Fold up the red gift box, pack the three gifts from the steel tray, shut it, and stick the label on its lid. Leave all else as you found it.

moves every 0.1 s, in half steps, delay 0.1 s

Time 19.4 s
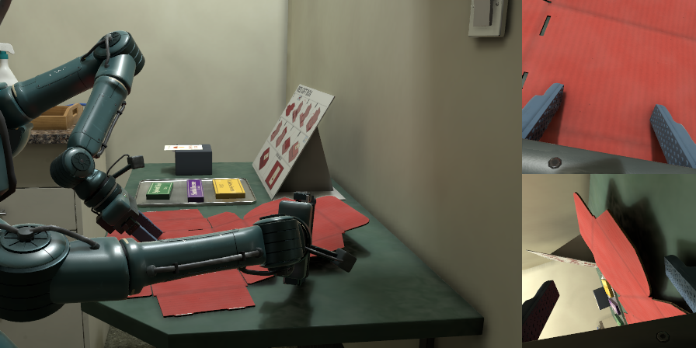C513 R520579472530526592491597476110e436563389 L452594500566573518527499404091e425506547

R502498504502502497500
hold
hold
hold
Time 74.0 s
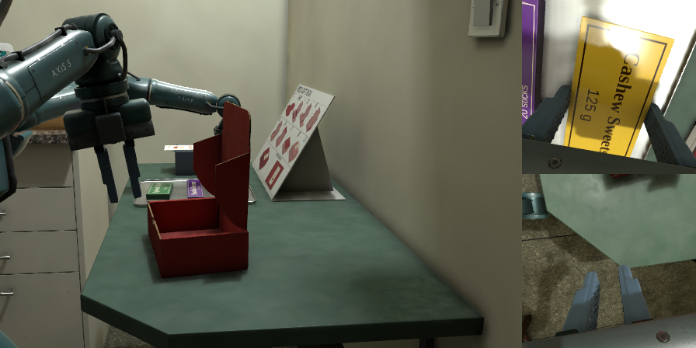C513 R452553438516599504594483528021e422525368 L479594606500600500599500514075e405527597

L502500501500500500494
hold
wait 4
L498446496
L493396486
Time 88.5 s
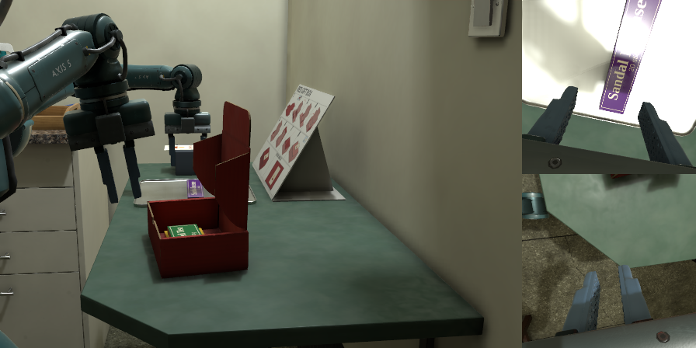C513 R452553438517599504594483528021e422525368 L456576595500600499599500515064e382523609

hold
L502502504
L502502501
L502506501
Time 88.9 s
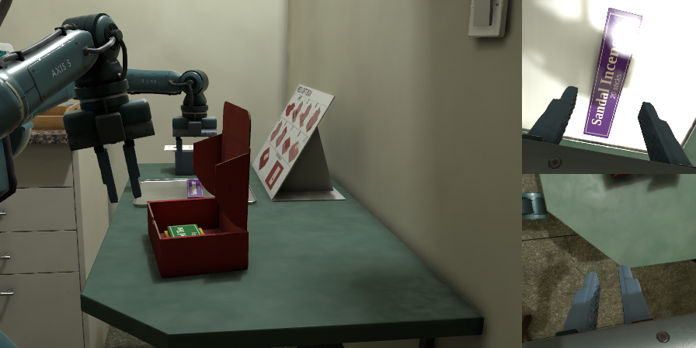C513 R452553438517599504594483528021e422525368 L457578601500600499599500514064e383524609

L500526500
L501550498
L500564500
L500560500
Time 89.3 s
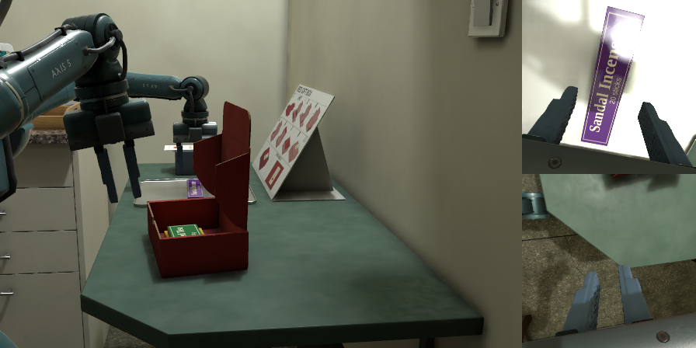C513 R452553438517599504594483528021e422525368 L457584600500600500599500514064e383525609

L500544500
L501524498
L500510500
hold
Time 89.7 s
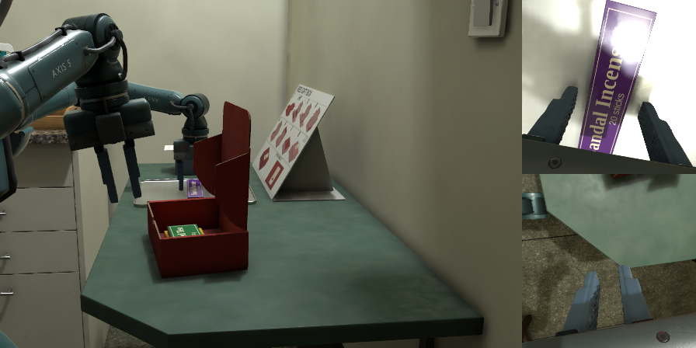C513 R452553438516599504595483528021e422525368 L457593600500600500599500514064e384528610

L500500500
L501500498500500500471
hold
L500500500
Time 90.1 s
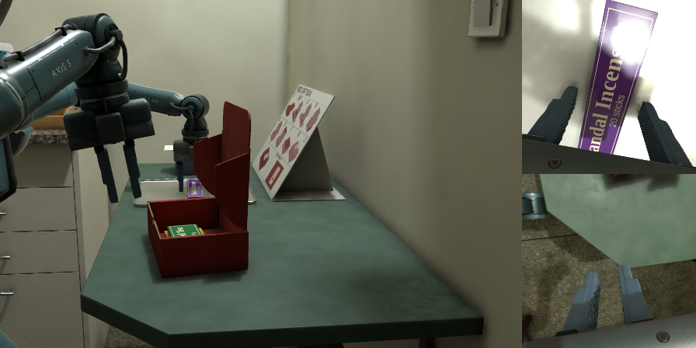C513 R452553438516599504595483528021e422525368 L457594600500600500599500514062e384528610

hold
hold
hold
hold
hold
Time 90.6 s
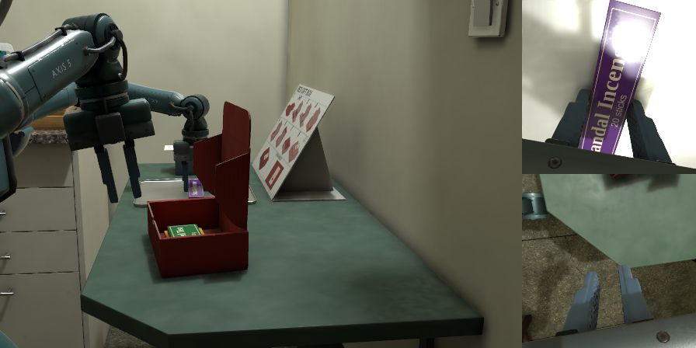C513 R452553438516599504595483528021e422525368 L457594600500600500599500514039e384528610

L498444496e494478498
L495392485e491464496
L484394444501498498500e488466497
L472438403501494498500e488472497
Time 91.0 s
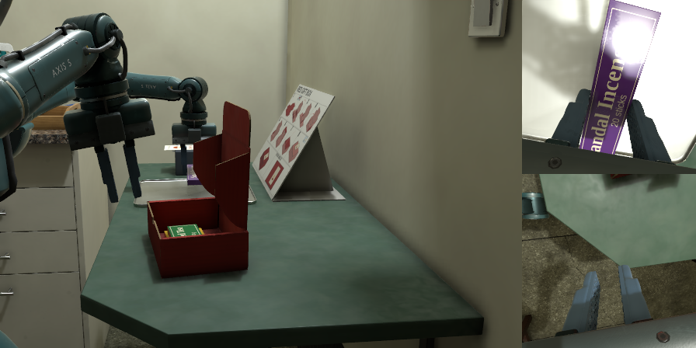C513 R452553438517599504595483528021e422525368 L456578596501600500599499515039e382523609

L464470379501492498500
L460484370501492498500
L460492367499492497500
L461494365499492497500
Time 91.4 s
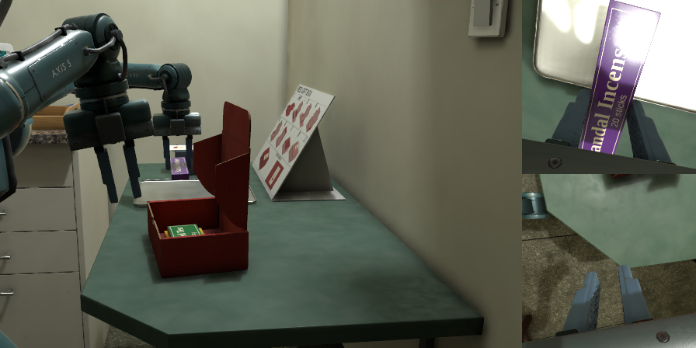C513 R452553438516599504595483528021e422525368 L448573569503600501598497520039e382519608

L461496365499492497500e538464470
L462496364499492497500e548456459
L465494363499492497500e559456450
L474494364499492497500e568454435
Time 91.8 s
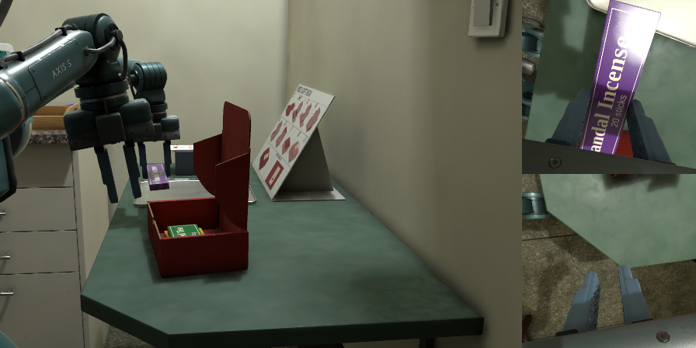C513 R452553438516599504595483528021e422525368 L440572541505600502596495526039e392511600

L494498363498494496500e579454415
L518500362499498494500e584460399
L546504370500500493500e584474388
L570506381e578492386
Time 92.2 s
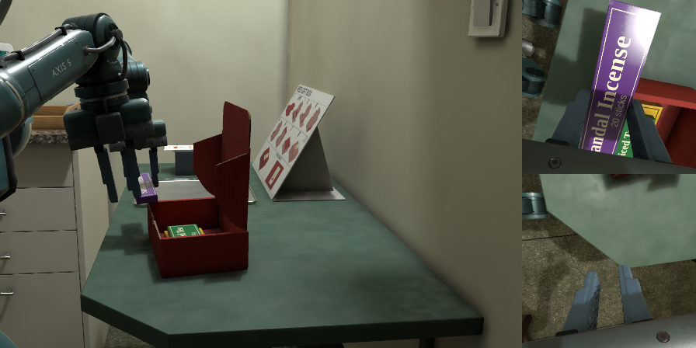C513 R452553438517599504595483528021e422525368 L441571516508600503596492528039e405503585

L596510403499500497500
L605512425
L572510458
L530504483
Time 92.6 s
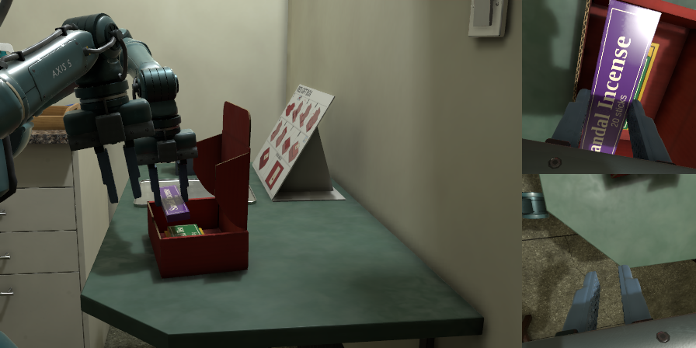C513 R452553437516599504595483528021e422525368 L461573498509600504596491528039e421505561

hold
hold
L508544503496500509500
L513582506494498520500
